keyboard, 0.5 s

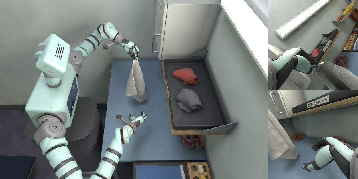R -10 871 531, -17 57 80, 98 0 21, 53, tips 13 7 105, 18 72 105, 4 72 105. L -9 650 763, 42 88 -21, -79 47 40, 0, tips 12 -31 105, 18 -44 106, 3 -42 106. Base. Camera 1072, -2 77 63, 100 2 0

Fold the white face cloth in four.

-
